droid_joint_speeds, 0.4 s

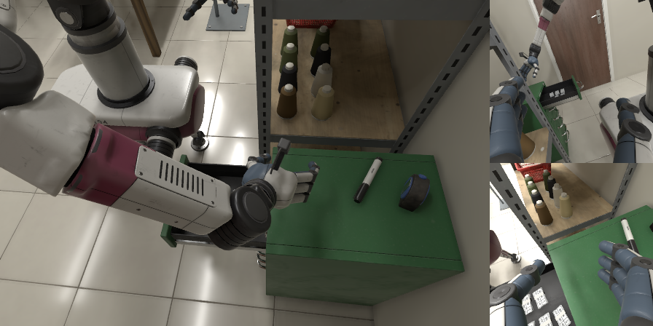R joints 112 65 35 77 6 -47 -34, 580 -388 214, 30 74 -60, 93 -38 0, 77, tips 0 -48 145, 23 47 147, 0 47 147, -23 47 147. L joints 101 52 31 116 33 -47 -103, 342 88 271, -12 -99 -7, -92 14 -36, 126, tips 0 76 145, 23 -74 147, 0 -74 147, -23 -74 147. Torso joints 128. Camera 560 -707 747, -11 52 -85, 99 11 -6

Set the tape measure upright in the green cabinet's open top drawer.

[0.78, 0.32, -0.21, 0.40, -0.45, 0.08, 0.35, 0.39, 0.000, 0.000, 0.000, 0.000, 0.000, 0.000, 0.000, 0.000, 0.000, 0.000, 0.000, 0.000, 0.11, 0.17, 0.11, 0.15, -0.18, 0.15, 0.01, 0.00, 0.000, 0.000, 0.000, 0.000, 0.000, 0.000, 0.000, 0.000, 0.000, 0.000, 0.000, 0.000, -0.083]
